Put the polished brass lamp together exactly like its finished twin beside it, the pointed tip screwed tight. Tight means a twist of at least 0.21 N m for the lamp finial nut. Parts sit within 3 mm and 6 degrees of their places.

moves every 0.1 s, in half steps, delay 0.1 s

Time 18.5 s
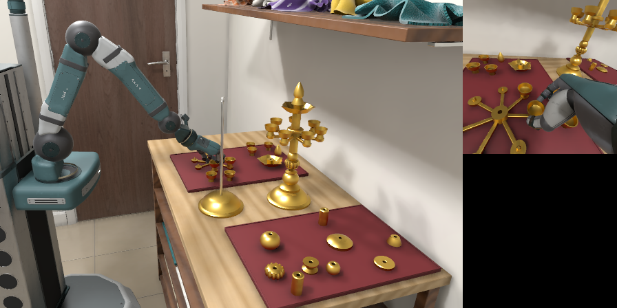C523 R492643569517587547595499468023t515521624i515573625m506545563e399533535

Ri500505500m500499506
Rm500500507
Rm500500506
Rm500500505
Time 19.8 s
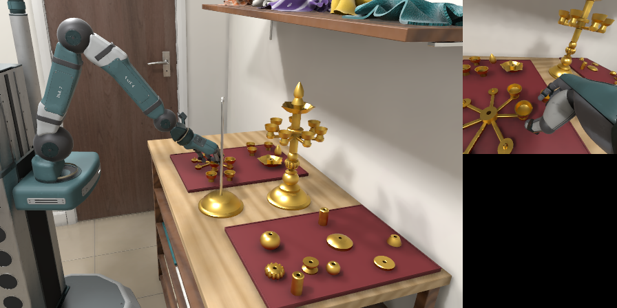C523 R490639560520587546593499462033t515514624i515579625m506544574e394532533

R478500409500520500500
R484506428500516500500
R490508449498510500500
R495506473498506500500
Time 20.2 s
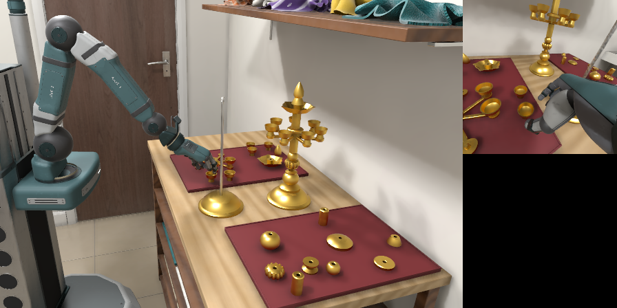C523 R486639544526586543587499451033t515514624i515579625m506544574e388530529

R498502488
hold
hold
hold
hold
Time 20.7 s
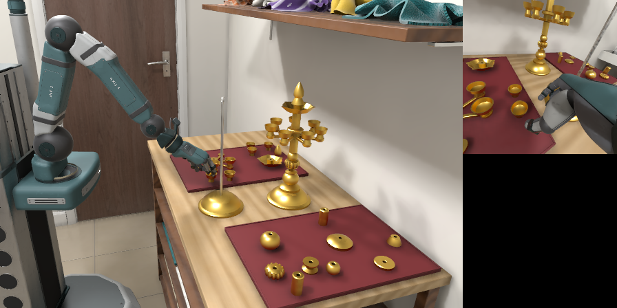C523 R486640541526587543586499449033t515514624i515579625m506544574e388530528

hold
R509504515500496500500
R516508529500494500500
R521514537500492500500
R519518535500492500500
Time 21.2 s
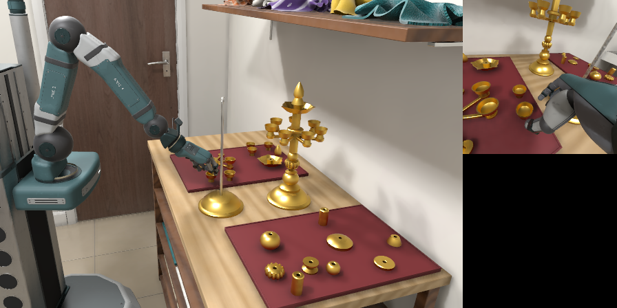C523 R488641545525587543588499452033t515514624i515579625m506544574e390530529

R513520524
R505520513500498500500t500506500i500494500
R501514506t500512500i500488500
Rt500502500i500498500
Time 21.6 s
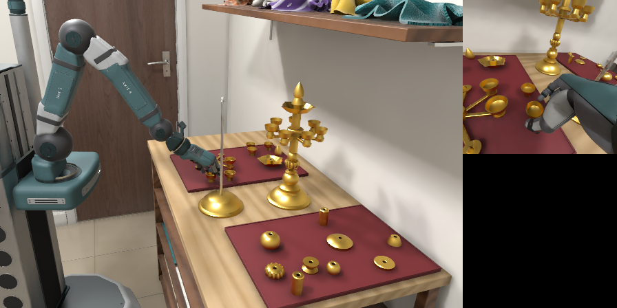C523 R490645549523587544589499455031t515515624i515578625m506544574e397532530

R500502502500500500500t501506499i501495499m500500498
Rt501509498i501492498m500500497
R500500500t501511498i501490498m500500497
Rm500500497
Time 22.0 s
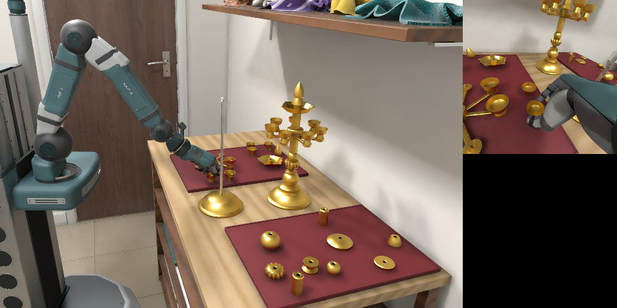C523 R490646550523587544589499455020t515523624i515571625m506544572e397532530

Ri501491499m500500497
Rm500500497
R500498500m500500497
R496488503i501491498m500500497
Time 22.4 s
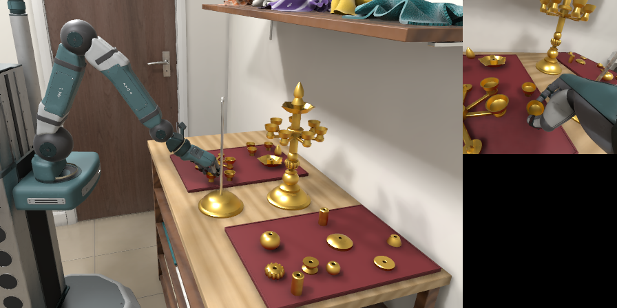C523 R490646550523587544589499455020t515523624i515571625m506544569e397532530

R493476507500498500500
R482470522500494500500m500500497
R471468538500490500500
R459472559500484500500
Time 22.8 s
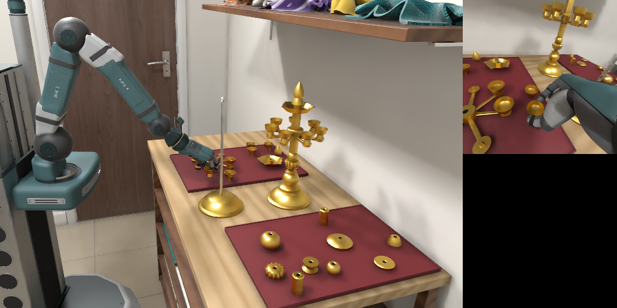C523 R488641553522587545591499458020t515523624i515571625m506544565e393531530

R455476572500480500500m500501498
R460490577500480500500
R469502571500482500500
R481510559502486500500
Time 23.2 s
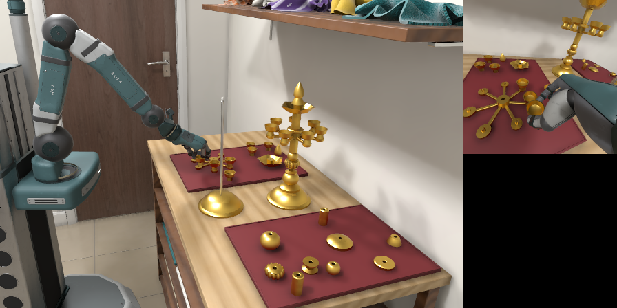C523 R479637567516587547595498470020t515523624i515571625m506545563e385529531

R490512543502490500500
R494508524
R498502511500498502500
hold
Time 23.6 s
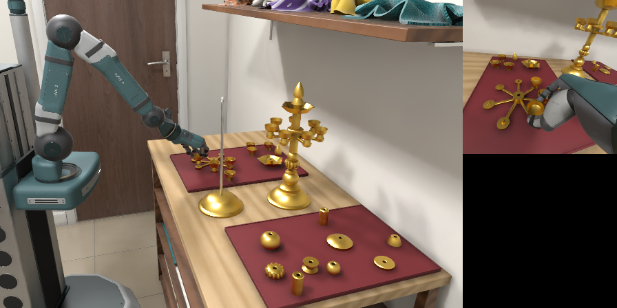C523 R477639574513587548597498476020t515523624i515571625m506545562e387530533

hold
R500506500
R500512500
R500514500
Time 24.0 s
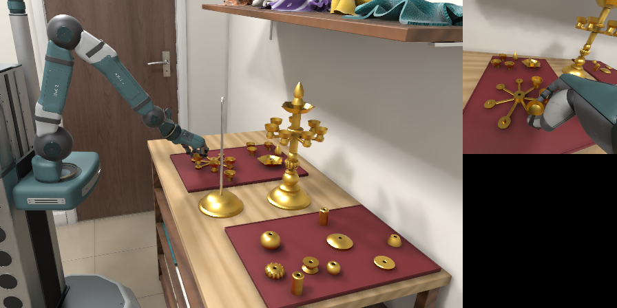C523 R477640574513587548597499476020t515523624i515571625m506545562e387530534

R500512500
R500512498
R500512500t501507499i501493499
R500508500t500502500i500498500
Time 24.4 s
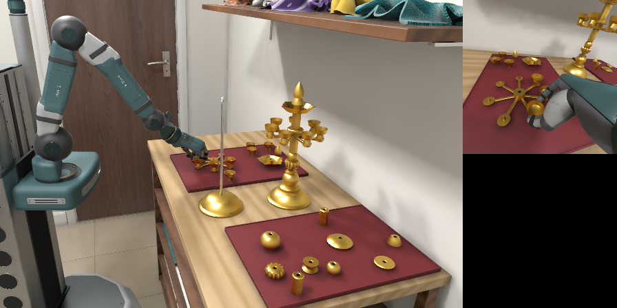C523 R477643574513587548597499476020t515523624i515571625m506545562e389530535

Rt500499500i500501500
Rt500497500i500503500
Rt500495500i500505500
Rt500493500i500507500m500499505
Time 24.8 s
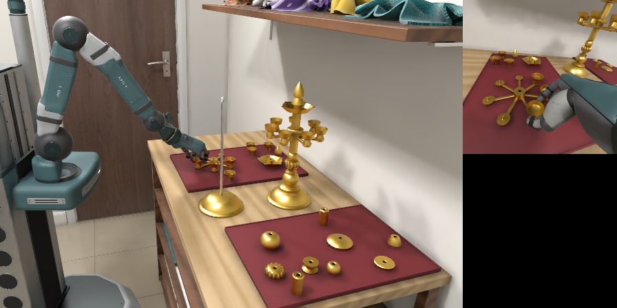C523 R477643574513587548597499476023t515521624i515573625m506545562e390531535

Rm500499506
Rm500500507
Rm500500506
Rm500500505
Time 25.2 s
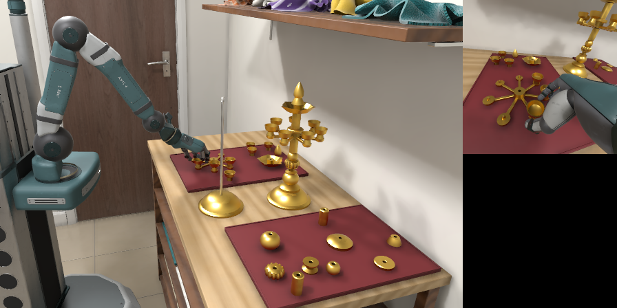C523 R477643574513587548597499476032t515514624i515579625m506544569e390531535

hold
Rm500500502
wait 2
R502488491500502500500
R505474483500504500500
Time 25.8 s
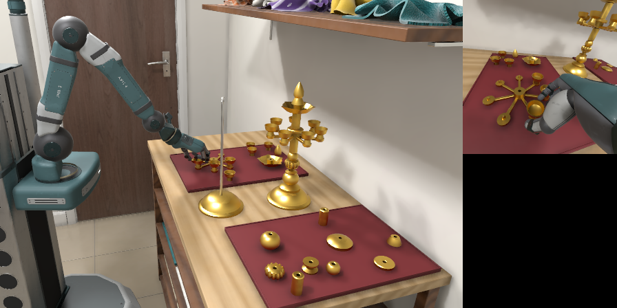C523 R477643574513587548597499476033t515514624i515580625m506544574e390531535

R514468469500508498500
R526472458500512500500
R541482447500514500500
R549494439500516500500
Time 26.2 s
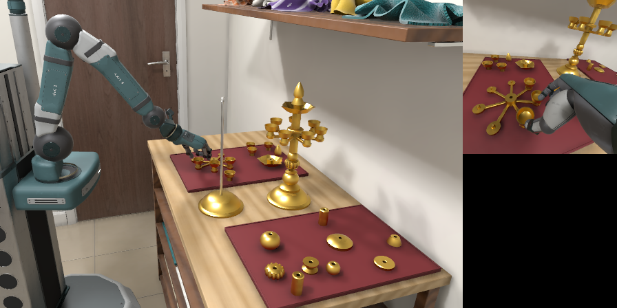C523 R480638569516587548596499471033t515514624i515580625m506544574e386529532

R558504432500518500500
R563508426500518500500
R561510429500518500500
R557512436500516500500
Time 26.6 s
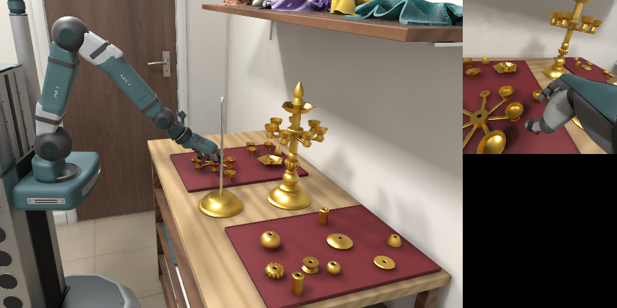C523 R492638555521587545591499459033t515514624i515580625m506544574e393531531

R541510451500510498500
R526506466500506498500
R513502481
R504502491500502500500
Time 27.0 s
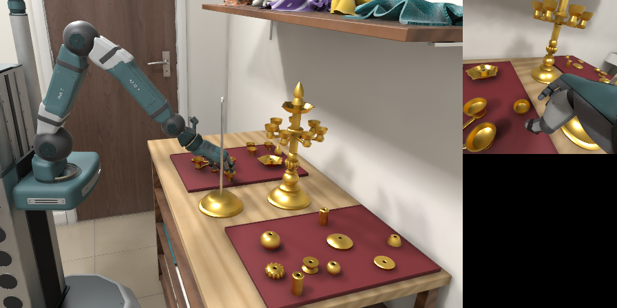C523 R501640545525586543587499451033t515514624i515580625m506544574e400533529

R501500496
hold
hold
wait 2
R509504515500496500500
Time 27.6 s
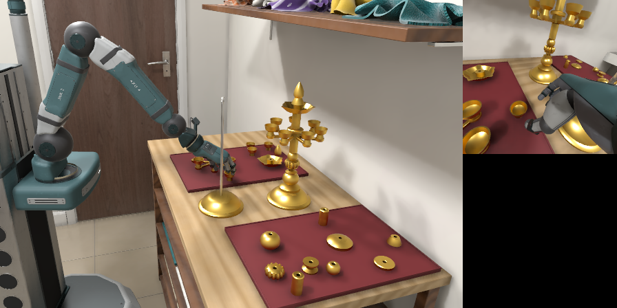C523 R502640544526587543587499450033t515514624i515580625m506544574e400534529

R516510531500494500500
R522514539500492500500
R519518537500492500500
R513520526
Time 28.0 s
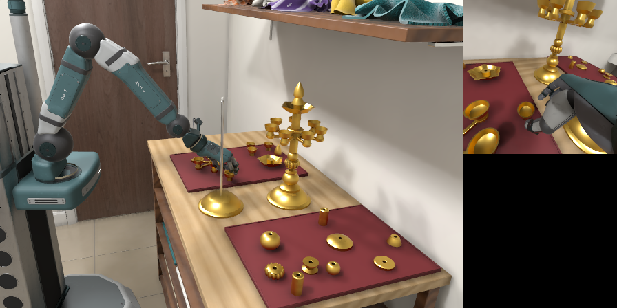C523 R505642549524587544589499454033t515514624i515580625m506544574e404535531

R505520515t500506500i500494500
R501512506t500512500i500488500
R500506502t500504500i500495500
Rt500504500i500497500m500500499
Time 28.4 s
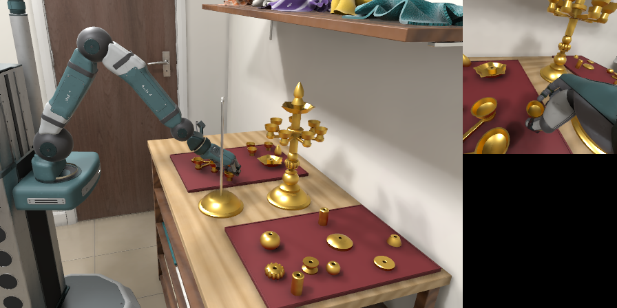C523 R507645553523587545590499456025t515519624i515574625m506544574e408537532

Rt501507499i501494499m500500497
Rt501509498i501491498
Rm500500497
Rt501510498i501490498m500500497
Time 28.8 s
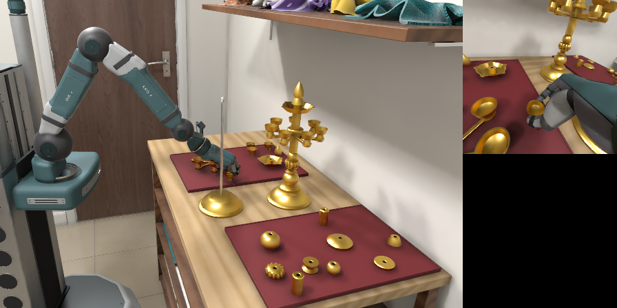C523 R507646553523586545590499456020t515522624i516571625m507544572e408537532

Rm500500497
R500498500m500500497
R498486502500498500500m500500497
R496470509
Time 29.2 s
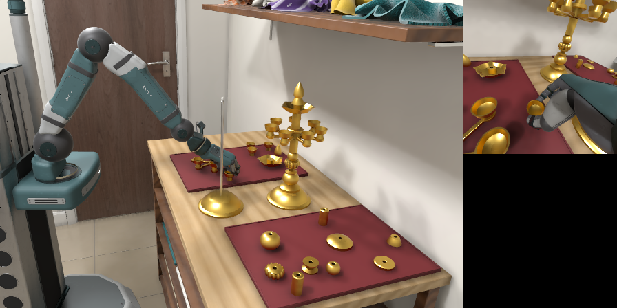C523 R507646553523586545590499456020t515522624i516571625m507544568e408537532

R485454525500494500500m500500497
R476446541500490500500
R464450556500486500500
R456462566500484500500m500501498
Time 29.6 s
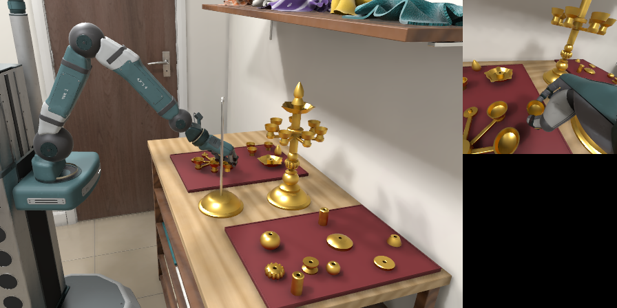C523 R504637558521587545591499459020t515523624i516571625m507544564e401534532

R445478574500482500500
R437490582500480502500
R431506583500478502500
R428516579500478500500
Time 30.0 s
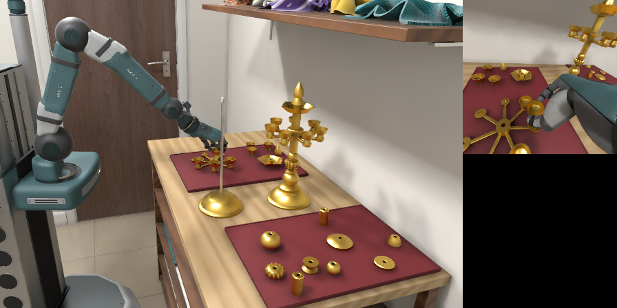C523 R493631573515587547596498471021t515523624i516571625m507545563e392531534

R426526570502480500500
R428530557502482500500
R443528542500486502500
R463520528500492502500
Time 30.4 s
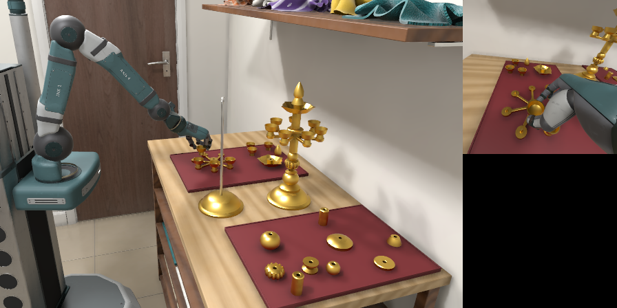C523 R477636586509587549599498486021t515523624i516571625m507545563e388530536

R480510514
R491504506500498500500
hold
hold
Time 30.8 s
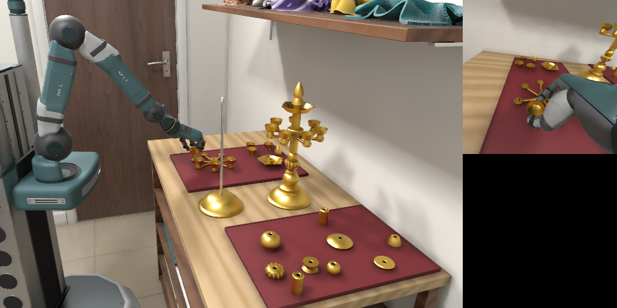C523 R472639590506587549599499490021t515523624i516571625m507545563e387530537

R500504502
R498510500
R498514500
R500512500
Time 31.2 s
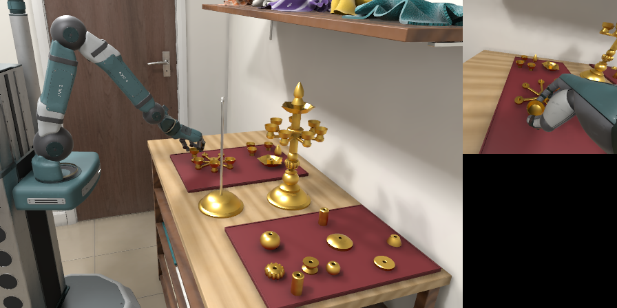C523 R472640590506587549599499490021t515523624i516571625m507545563e388530537

R500512500
R500512500t500507499i501493499
R500508500t500502500i500498500
Rt500499500i500501500
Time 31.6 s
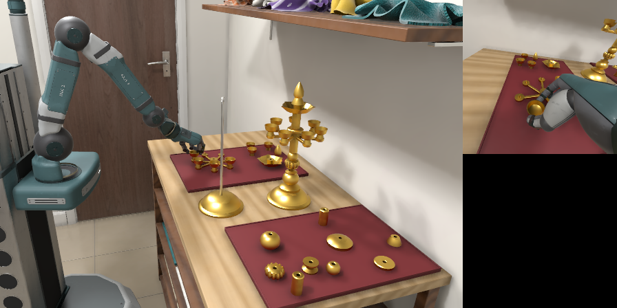C523 R472643590506587549599499490021t515523624i516571625m507545563e390531538

Rt500497500i500503500
Rt500495500i500505500
Rt500493500i500507500m500499505
Ri500505500m500499506
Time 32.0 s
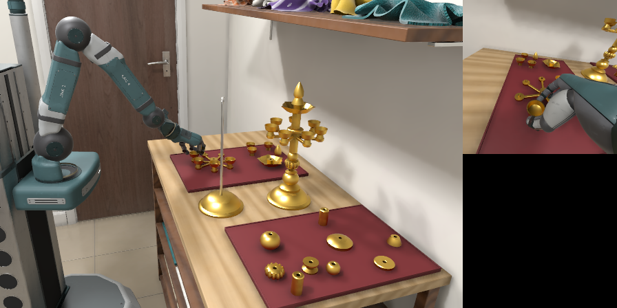C523 R472643590506587549599499490026t515519624i515575625m507545563e391531539

Rm500500506
Rm500500506
Rm500500505
Rm500499504
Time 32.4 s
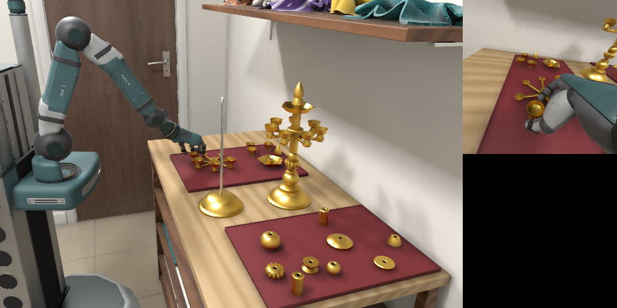C523 R472643590506587549599499490033t515514624i515579625m507544570e391531539

hold
hold
R509486502
R518472507
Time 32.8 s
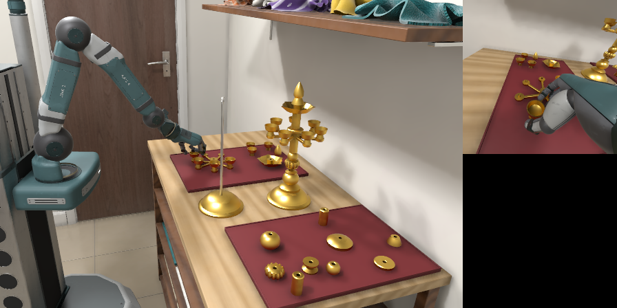C523 R472643590506587549599499490032t515514624i515579625m507543574e391531539

R534466510500502500500
R553472512500504500500
R576482516500504500500
R593492516500506500500
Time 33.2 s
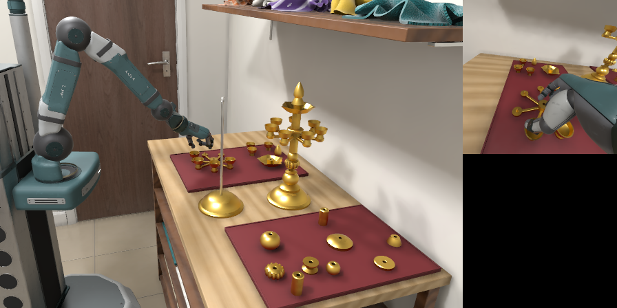C523 R481637593507587549599499488032t515514624i515579625m507543574e391531539

R603500516500506500500
R605506518500506500500
R607510518502506498500
R607512516502506498500
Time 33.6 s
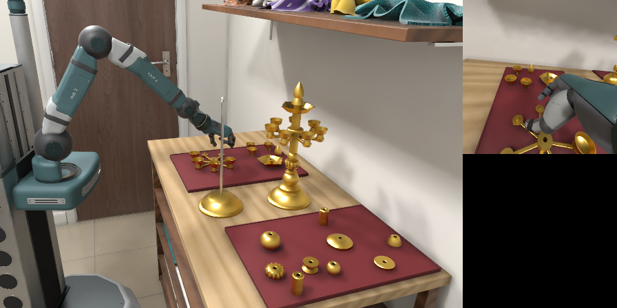C523 R503637597508587549599500484032t515514624i515579625m507543574e405537544

R603512514
R592510512500504498500
R571508508
R546504505
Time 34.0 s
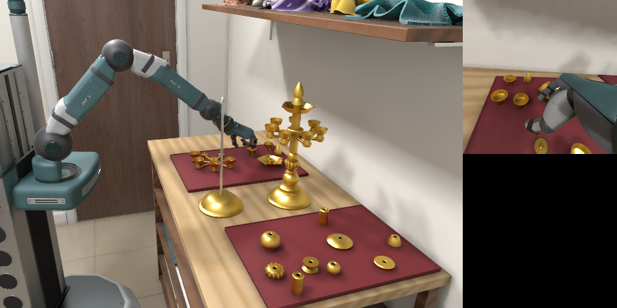C523 R523639600510587549598499481032t515514624i515579625m507543574e419547548

R523502502
hold
hold
hold
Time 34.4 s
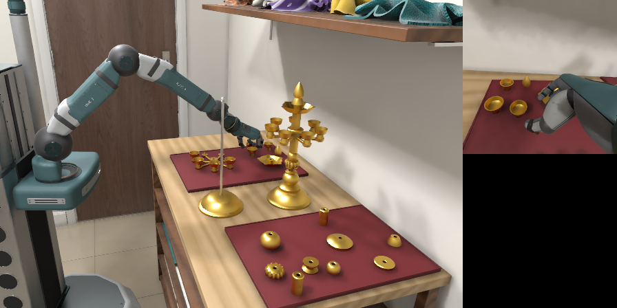C523 R528640601511587549598499481032t515514624i515579625m507543574e423551549

R502500500
hold
R500500500
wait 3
R503504518500498500500
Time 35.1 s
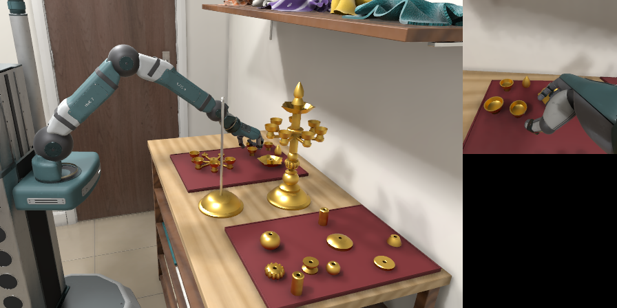C523 R528640601511587549598498481032t515514624i515579625m507543574e423551549

R505508536500496500500
R507514544500494500500
R506518540500494500500
R504520530
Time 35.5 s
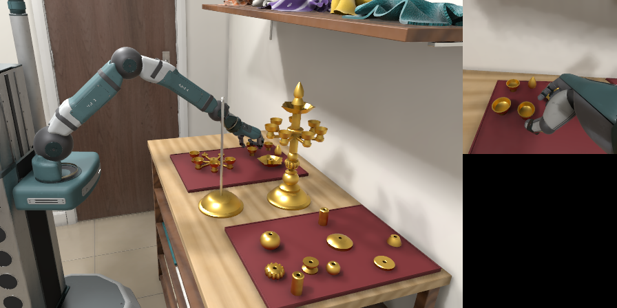C523 R529642607509587549599499484032t515514624i515579625m507543574e425554552

R501520516t500506500i500494500
R501514506t500512500i500488500
Rt500501500i500497500
Rt500505500i500496500m500500499
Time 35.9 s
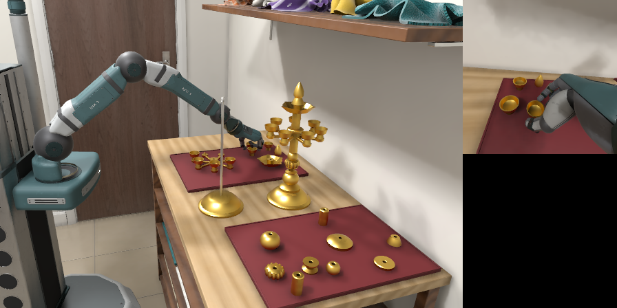C523 R529645611508587549599499485024t515519624i515574625m507543574e427557554

Rt501508499i501493499m500500497
Rt501511498i501490498
Rm500500497
Rt501510498i501490498m500500497
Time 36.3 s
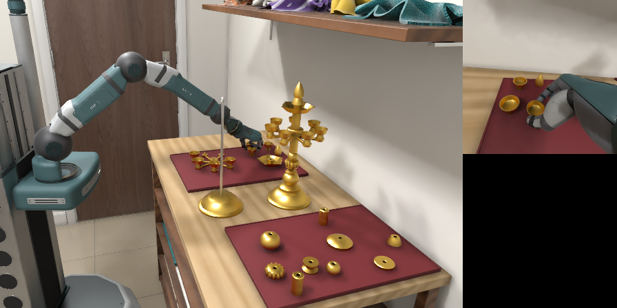C523 R529646611508587549599499485020t515523624i516571625m507543571e427557554

Rm500500497
Rm500500497
R498490498m500500497
R493480493
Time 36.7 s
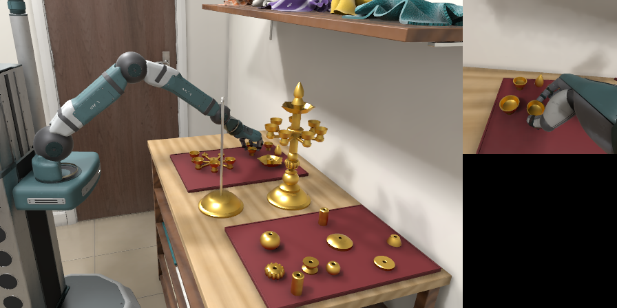C523 R529645611508587549599499485020t515523624i516571625m507543567e427557554

R480474483m500500497
R468476472500502500500
R453478458500504500500
R439484447m500501499
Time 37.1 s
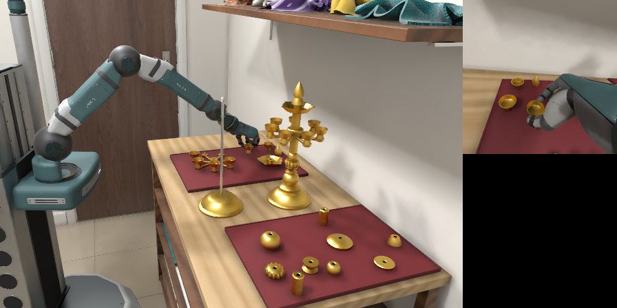C523 R524640607509586549599498484020t515523624i516571625m507543564e423552552

R434490446500504500500
R441496450500504502500
R456502462
R471504475498502502500
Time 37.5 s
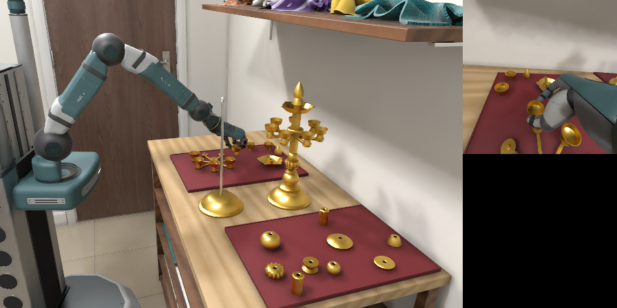C523 R512639596511586549598498481020t515523624i516571625m507544563e413543546

R486502489
R495500497500500500500
hold
hold
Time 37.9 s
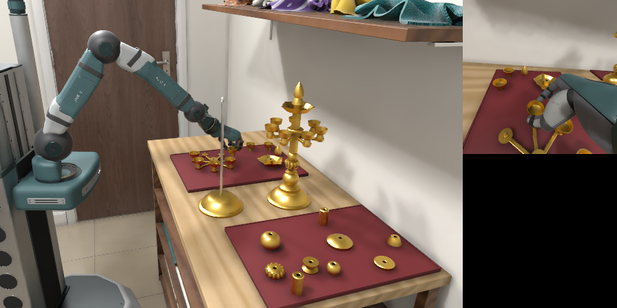C523 R509639593511586549598499481020t515523624i516571625m507544563e411540544

R500506500
R500512500
R500514500
R500512500
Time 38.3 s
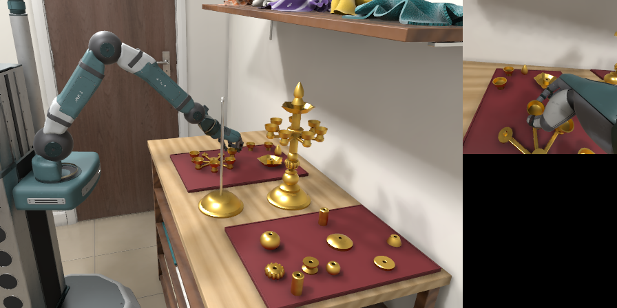C523 R509641593511587549598499481020t515523624i516571625m507544563e411541545

R500512500
R502512500t500507499i500492499m500501499
Rt500502500i500497500m500501500
R500502498t500499500i500501500m500499500
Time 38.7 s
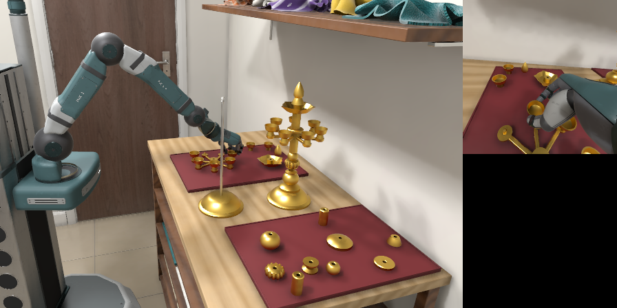C523 R509643593511587549598499481021t515522624i515571625m507545563e413542545

Rt500497500i500503500m500499501
Rt500495500i500505500
Rt500493500i500507500m500499505
Rm500500506
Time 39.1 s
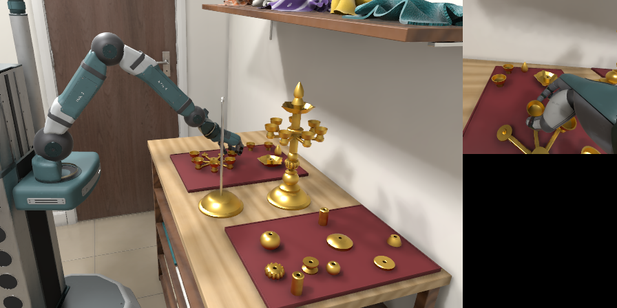C523 R509643593511587549598499481027t515518624i515575626m507544564e413542545

Rm500500506
Rm500500506
hold
hold
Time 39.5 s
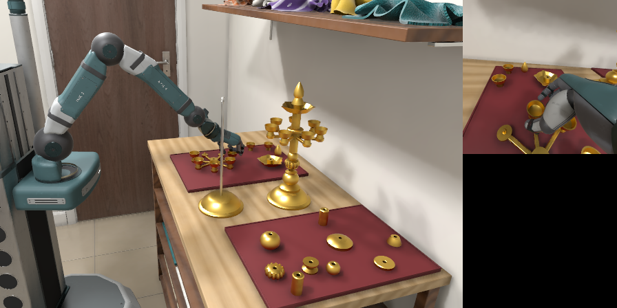C523 R509643593511587549598499481033t515514624i515579625m507543572e413542545

hold
R506488509m500500501
R514474520500498500500
R530468529500496500500
R546470536
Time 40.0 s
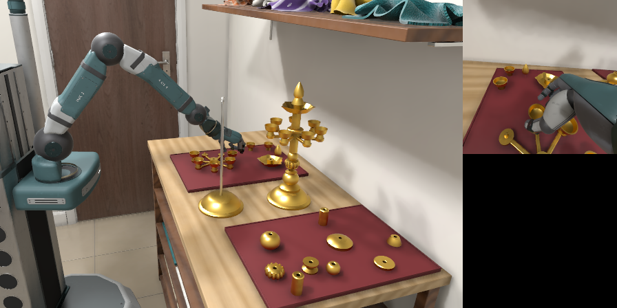C523 R510641595510586549598499481033t515514624i515580625m507543574e413542545

R566476544500498500500
R579480550500498500500
R585486550500498500500
R587488550
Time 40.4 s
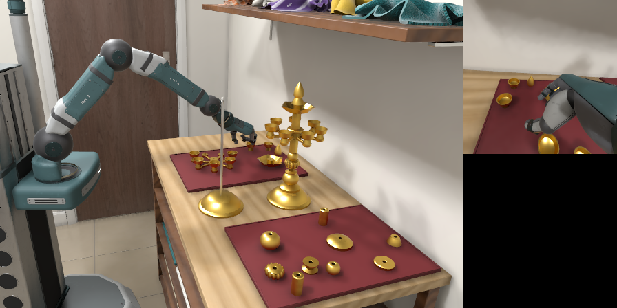C523 R521636603509587549599499483033t515514624i515580625m507543574e419548549

R585492547
R578494542502498498500
R557496532
R536496519
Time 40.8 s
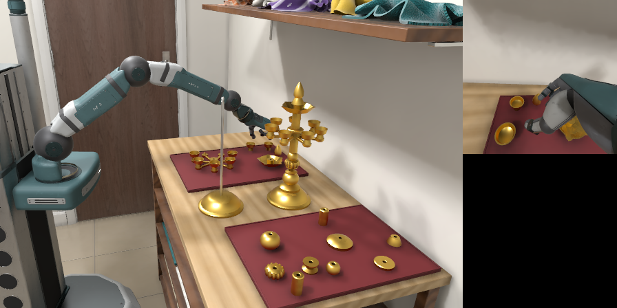C523 R541634614508587549599499485033t515514624i515580625m507543574e431562555

R518496509
hold
R502500500
hold
